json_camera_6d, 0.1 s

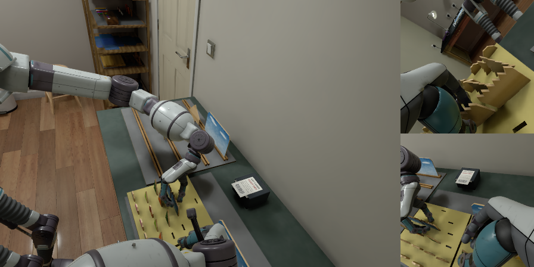R -31 296 675, -63 34 70, 74 -1 67, 19, tips 21 38 153, 30 78 154, 6 78 154. L -100 259 948, 1 97 26, 87 -14 47, 20, tips 21 -38 153, 30 -78 155, 6 -78 154. Base. Camera 881, 9 -78 -62
{"right": {"position": [-0.031, 0.296, 0.675], "rotation": [-0.234, -0.941, 0.247, 0.738, -0.007, 0.674], "gripper": 0.019, "thumb": [0.021, 0.038, 0.153], "index": [0.030, 0.078, 0.154], "middle": [0.006, 0.078, 0.154]}, "left": {"position": [-0.100, 0.259, 0.948], "rotation": [-0.485, -0.219, 0.847, 0.875, -0.136, 0.466], "gripper": 0.020, "thumb": [0.021, -0.038, 0.153], "index": [0.030, -0.078, 0.155], "middle": [0.006, -0.078, 0.154]}, "base": [0.000, 0.000, 0.000]}

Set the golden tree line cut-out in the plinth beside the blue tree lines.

{"right": {"position": [-0.031, 0.296, 0.675], "rotation": [-0.234, -0.941, 0.247, 0.738, -0.006, 0.674], "gripper": 0.019, "thumb": [0.022, 0.038, 0.154], "index": [0.030, 0.078, 0.154], "middle": [0.006, 0.078, 0.155]}, "left": {"position": [-0.100, 0.256, 0.946], "rotation": [-0.485, -0.219, 0.847, 0.875, -0.136, 0.466], "gripper": 0.020, "thumb": [0.021, -0.038, 0.153], "index": [0.030, -0.079, 0.155], "middle": [0.006, -0.079, 0.154]}, "base": [0.000, 0.000, 0.000]}
